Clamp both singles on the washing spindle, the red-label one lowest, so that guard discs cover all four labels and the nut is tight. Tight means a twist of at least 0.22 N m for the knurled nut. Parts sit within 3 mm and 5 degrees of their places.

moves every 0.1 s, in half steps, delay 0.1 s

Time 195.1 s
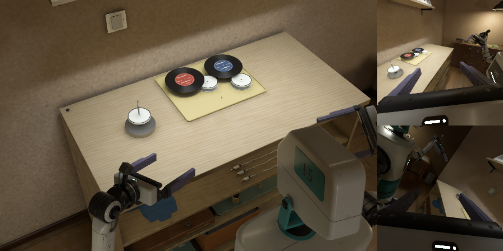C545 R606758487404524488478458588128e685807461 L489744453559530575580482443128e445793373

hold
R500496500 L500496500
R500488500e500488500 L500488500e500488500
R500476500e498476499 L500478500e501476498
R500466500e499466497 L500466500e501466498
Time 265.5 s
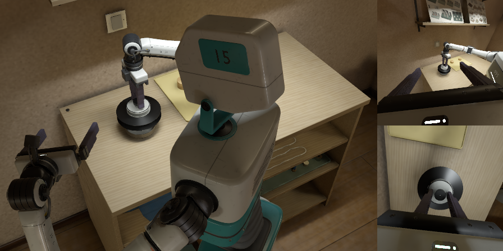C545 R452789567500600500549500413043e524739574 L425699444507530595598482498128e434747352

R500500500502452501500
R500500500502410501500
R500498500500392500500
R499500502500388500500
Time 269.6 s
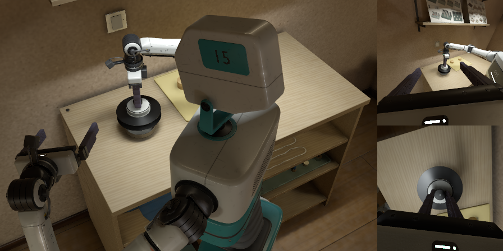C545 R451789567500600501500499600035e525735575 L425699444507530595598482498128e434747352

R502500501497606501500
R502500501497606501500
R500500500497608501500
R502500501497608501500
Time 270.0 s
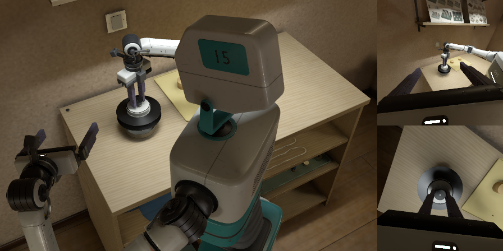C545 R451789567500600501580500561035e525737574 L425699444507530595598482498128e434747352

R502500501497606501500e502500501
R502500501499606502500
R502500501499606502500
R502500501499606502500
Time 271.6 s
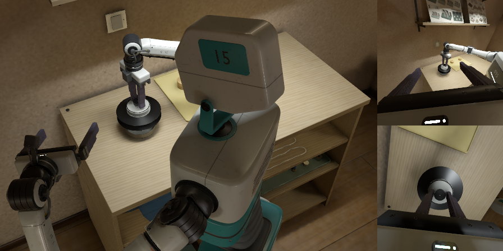C545 R452789567500600500570500428043e525739574 L425699444507530595598482498128e434748352

R499500502502388501500
R500500500502388501500
R500500500500388500500
R500500500500388500500
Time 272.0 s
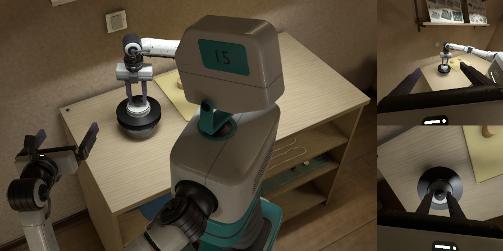C545 R451789567499600500600501507043e525738574 L425699444507530595598482498128e434748352

R500500500502388501500
R500500500502386501500
R500500500500386500500
R500500500500388500500
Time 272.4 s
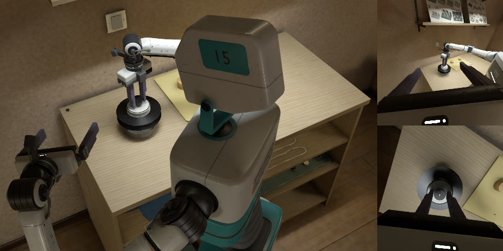C545 R452789567500600500559500581043e525736574 L425699444507530595598482498128e434748352

R500500500502388501500
R498498499502388501500
R498498499500388500500
R500500500500388500500
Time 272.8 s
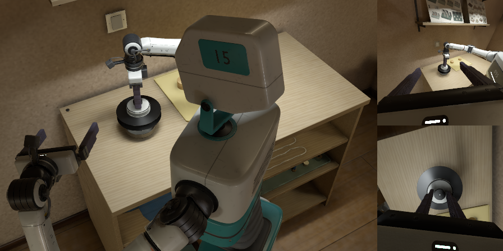C545 R451789567499600500477500597043e525735575 L425699444507530595598482498128e434748352

R500502500502388501500
R500500500502388501500
R500500500501386498500
R500500500501386498500
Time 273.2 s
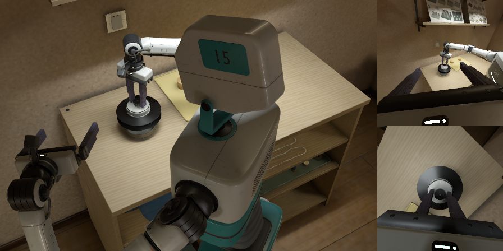C545 R451789567499600500411499546043e526734575 L425699444507530595598482498128e434748352

R500500500500388500500
R500500500502388501500
R500500500502396501481e504490502
R500500500500438500500
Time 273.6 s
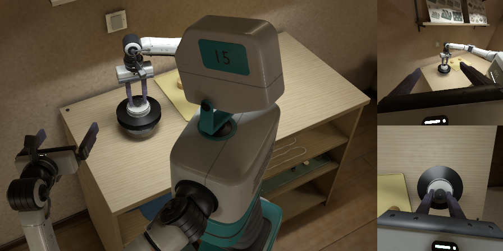C545 R451789567499600500407499462043e526734575 L425699444507530595598482498128e434748352

hold
hold
hold
hold
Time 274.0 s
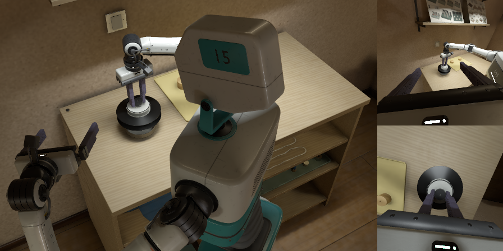C545 R451789567499600500415499447035e526733575 L425699444507530595598482498128e434747352

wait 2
R502500501500530500500
R502500501500560500500
R502500501500582500500
R502500501498598499500
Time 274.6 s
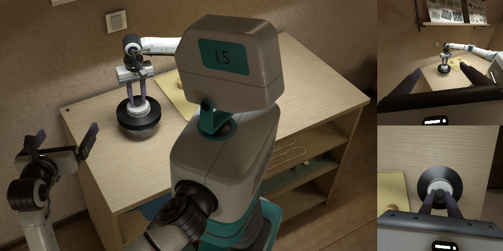C545 R451789567499600500403499475035e526733575 L425699444507530595598482498128e434747352

R500500500498604499500
R500500500500606500500
R500500500500606500500
R500500500498606499500
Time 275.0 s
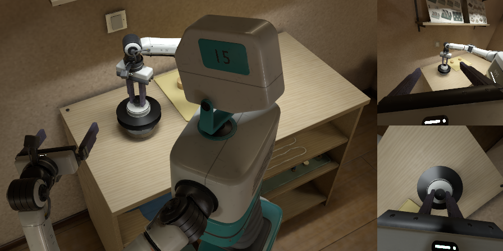C545 R451789567500600500415499552035e526734575 L425699444507530595598482498128e434747352

R500500500498606499500
R500500500497606501500
R500500500497608501500
R500500500497608501500
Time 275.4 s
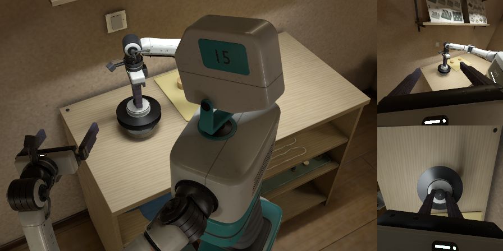C545 R451789567500600500480499598035e525735575 L425699444507530595598482498128e434747352

R500500500497606501500
R499500502497606501500
R499500502497606501500e502498501
R499500502497606501500
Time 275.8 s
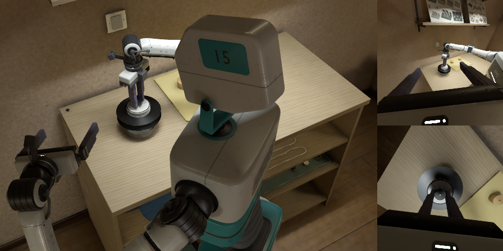C545 R451789567500600501558499582035e525736574 L425699444507530595598482498128e434747352

R499500502499608502500
R499500502499608502500
R501500503499606502500
R501500503499606502500
